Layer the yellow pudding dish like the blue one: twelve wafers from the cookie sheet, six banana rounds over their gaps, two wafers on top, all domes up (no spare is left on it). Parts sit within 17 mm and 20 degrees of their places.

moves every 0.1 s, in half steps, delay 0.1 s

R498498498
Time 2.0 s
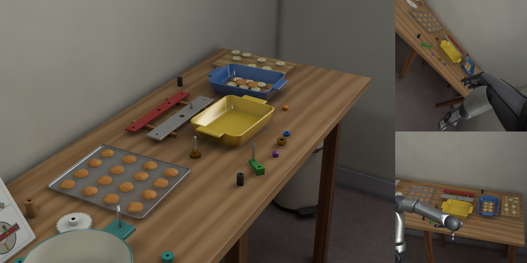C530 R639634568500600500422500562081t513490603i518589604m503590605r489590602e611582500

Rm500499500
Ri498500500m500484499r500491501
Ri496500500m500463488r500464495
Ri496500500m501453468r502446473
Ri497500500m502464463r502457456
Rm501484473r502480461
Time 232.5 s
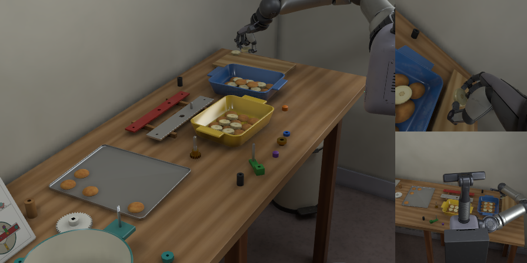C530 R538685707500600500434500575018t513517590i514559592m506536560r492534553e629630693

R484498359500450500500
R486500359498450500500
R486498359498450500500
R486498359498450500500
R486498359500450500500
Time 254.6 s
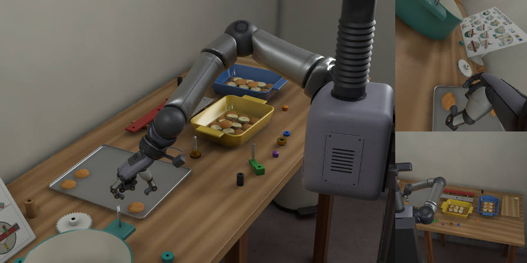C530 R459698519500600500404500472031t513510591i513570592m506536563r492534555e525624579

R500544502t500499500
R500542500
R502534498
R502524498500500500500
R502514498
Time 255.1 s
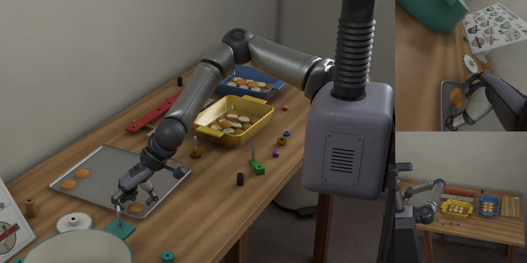C530 R458706519500600500404500472032t513508591i513570592m506536563r492534555e523629579

hold
Ri500500501
hold
hold
Rt501505499i501495499
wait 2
Rt500505500i500495500
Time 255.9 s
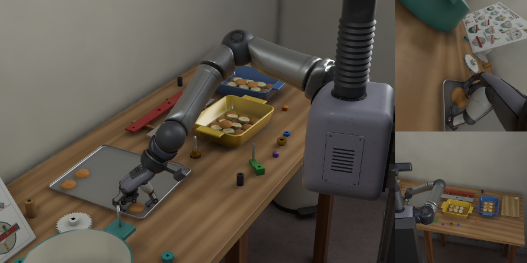C530 R459707519500600500404500472027t513511591i513567591m506536563r492534555e523630579

hold
Ri500496501
Rt500502500i500495501
Rt500499500i500499500
Rt500500499i500498499m500500498r500500498
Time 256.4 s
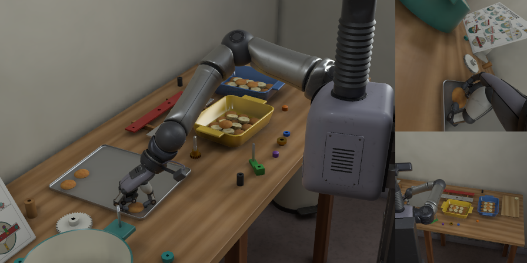C530 R458707519500600500404500472021t513516591i514562592m506536563r492534555e523630579

Rm500500497
Rt500503500i500497500r500500497
Rm500500497
Rm500500497r500500498
Rt501503499i501497499r500501498
Rt501503499m500500498
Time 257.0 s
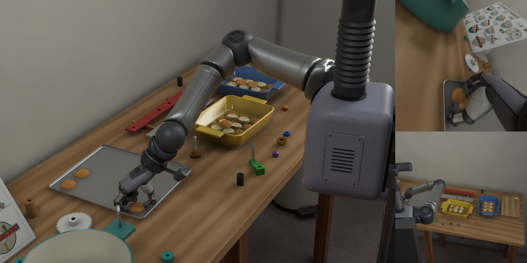C530 R458707519500600500404500472020t513516591i514561591m506537558r492534551e523631579

Ri501496499
hold
R500490498
R500476498
R500452500
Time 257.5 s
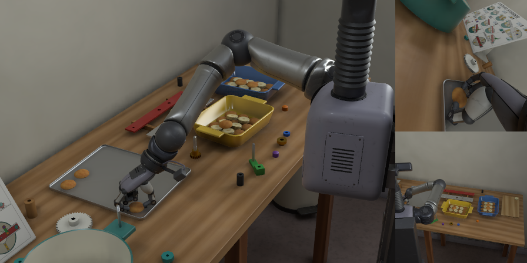C530 R459707519500600500404500472019t514517590i514560591m506537556r492535550e523630579

R504430504i500498500
R508410515
R513396530500502500500m500500501e545448529
R524396557t500501500e563452546
R535406583500504500500e582466562
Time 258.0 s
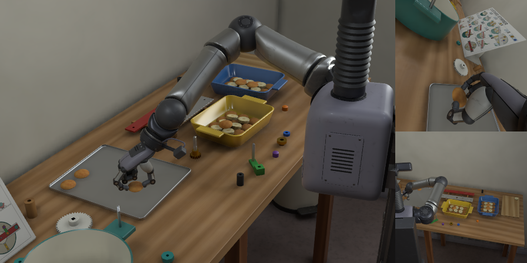C530 R459692523500600500404500472018t514518590i514561591m506537557r492535550e528622582

R548434606500504500500e596482573
R557460621500504500500e608500579
R564482630500504498500e612516575
R568492631500504498500e619528570
R572498629500506498500
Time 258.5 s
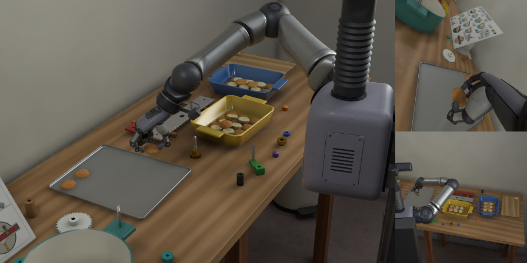C530 R469681546500600500403500475018t514517591i514561591m506537557r492535550e546619596

R574500627500506500500
R578500626500506500500
R580500624
R585500620500504498500
R587500619502504498500
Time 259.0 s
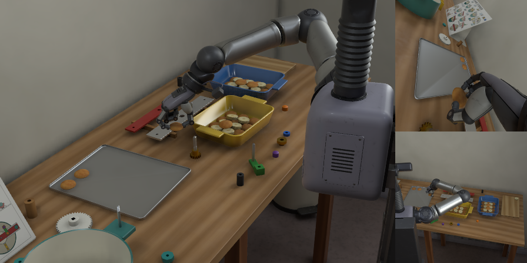C530 R484681572499600500402499479018t514517591i514561591m506537557r492535550e572628607

R589500615502506500500
R594500613
R596500612500506498500t499502499i500496499
R598500610
R599504604500504498500i501495499m500500499e583572465
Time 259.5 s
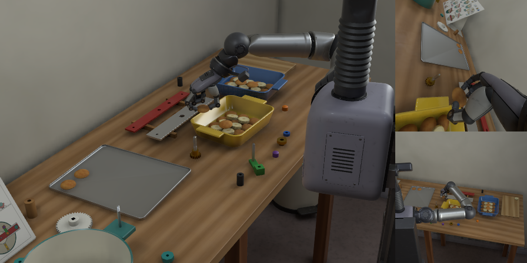C530 R502681596499600500402499482018t514518591i514560591m506537557r492535550e596644607

R596510596500504500500
R585522582
R573534569
R553544550502502498500t500502500i500497499
R535548532
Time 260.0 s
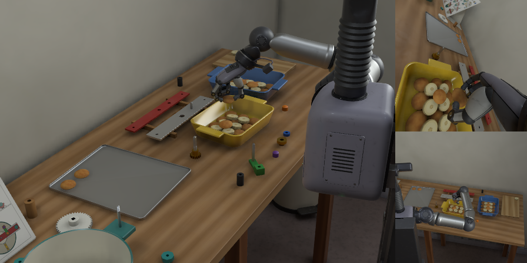C530 R519685614499600499401499484018t513518590i514559592m506537556r492535550e610657600

R518542516
R509532507m500500501
R504520502
hold
hold
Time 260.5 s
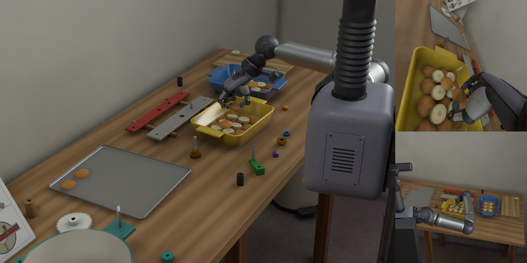C530 R523692617500600500401500485018t513518591i514559591m506537557r492535550e614660598

hold
hold
R500510500
R502524502
R502540502
R502546502
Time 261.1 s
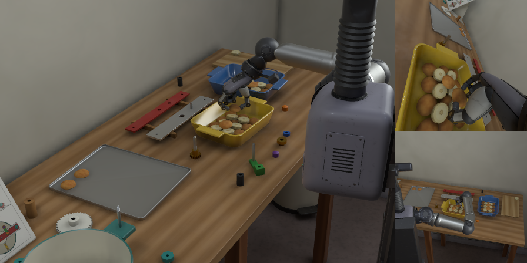C530 R523695618500600500401500485018t513518591i514559591m506537557r492535550e614660597

R500544500500502500500
R500534500
R500520498
R500510498
hold
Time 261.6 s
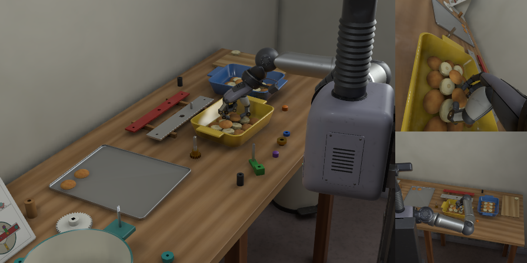C530 R523702618500600500401500486018t513518591i514559591m506537557r492535550e615660597

hold
hold
hold
Rt501502499i500498499
Rt500501500i500499500
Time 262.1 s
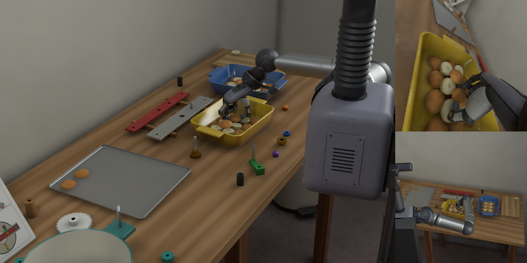C530 R523702618500600500401500486018t513518591i514559591m506537557r492535550e615660597

R498498498t500499500i500501500
Rt499498500i500502500
Rt499496500i500503500
Rt499496500i499503500
Ri500503500
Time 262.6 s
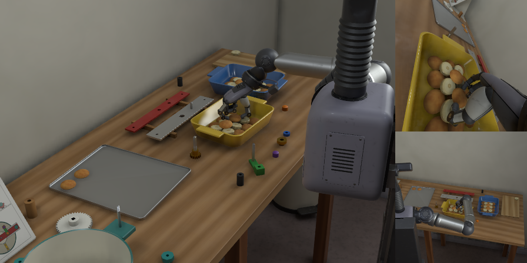C530 R523702618500600500401500486022t513515591i514562592m506537557r492535550e615660597

Rt500499500m500500502r500499502
Ri500501500m500500504r500499504
R500496500
Rm500500503r500500503
R498490500
